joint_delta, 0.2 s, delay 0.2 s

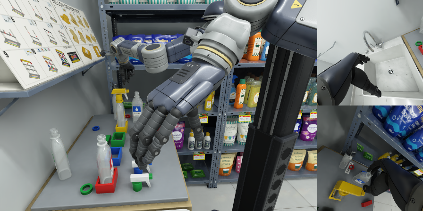R joints 3 74 78 73 -98 -72 50, 400 -597 329, 0 0 -100, -50 -87 0, 43, tips 15 18 125, 24 76 125, 6 76 126, -10 41 65, -21 39 59. L joints 51 75 -74 108 51 -86 48, 518 198 399, 0 0 -100, -100 0 0, 96, tips 15 12 123, 21 -106 124, 4 -106 125, -13 -107 122, -28 -104 102. Torso joints 827. Base. Camera 637 416 563, -38 -85 -36, -91 41 -1

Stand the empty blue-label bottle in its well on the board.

R570459524490505512566499t500500500i500500500m500500500r500500501l500500500 L501499499499499502499500 B500500500
